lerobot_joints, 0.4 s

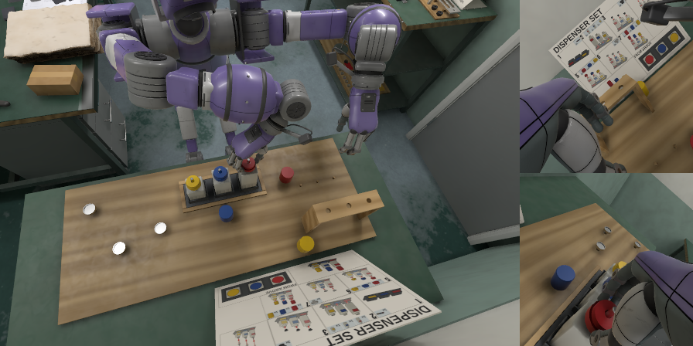R joints 146 -13 -103 72 105 -116 157, 467 78 157, 0 0 -100, 17 -99 0, 34, tips 14 22 124, 24 70 125, 6 71 125, -11 43 55. L joints 151 78 -91 111 91 -79 24, 492 322 240, 0 0 -100, -98 19 0, 50, tips 15 -14 124, 24 -79 125, 6 -79 125, -10 -40 66. Torso joints 345. Base. Camera 767 -14 766, -39 17 -90, 26 96 7
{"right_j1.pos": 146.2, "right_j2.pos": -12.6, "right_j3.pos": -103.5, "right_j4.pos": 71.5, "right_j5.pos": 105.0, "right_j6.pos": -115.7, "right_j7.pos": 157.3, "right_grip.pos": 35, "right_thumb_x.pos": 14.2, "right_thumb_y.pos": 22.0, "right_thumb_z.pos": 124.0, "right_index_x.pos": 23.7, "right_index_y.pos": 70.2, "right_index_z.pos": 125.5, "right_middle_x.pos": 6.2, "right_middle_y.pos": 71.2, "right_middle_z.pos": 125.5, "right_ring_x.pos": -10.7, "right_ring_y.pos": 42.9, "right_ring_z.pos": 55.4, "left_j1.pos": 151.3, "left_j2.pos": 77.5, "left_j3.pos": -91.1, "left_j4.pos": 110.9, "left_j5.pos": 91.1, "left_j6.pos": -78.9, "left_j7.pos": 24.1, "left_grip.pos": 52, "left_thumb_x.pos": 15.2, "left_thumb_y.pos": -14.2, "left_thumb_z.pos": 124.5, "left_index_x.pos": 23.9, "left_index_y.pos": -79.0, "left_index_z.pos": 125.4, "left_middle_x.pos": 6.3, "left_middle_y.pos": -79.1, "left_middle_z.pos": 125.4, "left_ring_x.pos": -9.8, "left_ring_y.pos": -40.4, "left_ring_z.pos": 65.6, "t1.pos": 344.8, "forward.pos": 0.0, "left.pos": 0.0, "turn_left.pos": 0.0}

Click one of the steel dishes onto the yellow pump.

{"right_j1.pos": 146.5, "right_j2.pos": -12.1, "right_j3.pos": -103.2, "right_j4.pos": 73.1, "right_j5.pos": 104.0, "right_j6.pos": -115.0, "right_j7.pos": 155.7, "right_grip.pos": 38, "right_thumb_x.pos": 14.4, "right_thumb_y.pos": 20.9, "right_thumb_z.pos": 124.0, "right_index_x.pos": 23.9, "right_index_y.pos": 71.2, "right_index_z.pos": 125.5, "right_middle_x.pos": 6.3, "right_middle_y.pos": 72.2, "right_middle_z.pos": 125.5, "right_ring_x.pos": -10.3, "right_ring_y.pos": 42.5, "right_ring_z.pos": 55.7, "left_j1.pos": 151.2, "left_j2.pos": 77.6, "left_j3.pos": -91.1, "left_j4.pos": 110.9, "left_j5.pos": 91.1, "left_j6.pos": -78.9, "left_j7.pos": 24.1, "left_grip.pos": 52, "left_thumb_x.pos": 15.9, "left_thumb_y.pos": -14.1, "left_thumb_z.pos": 124.5, "left_index_x.pos": 23.9, "left_index_y.pos": -79.0, "left_index_z.pos": 125.4, "left_middle_x.pos": 6.3, "left_middle_y.pos": -79.1, "left_middle_z.pos": 125.4, "left_ring_x.pos": -9.8, "left_ring_y.pos": -40.4, "left_ring_z.pos": 65.7, "t1.pos": 344.8, "forward.pos": 0.0, "left.pos": 0.1, "turn_left.pos": 0.0}
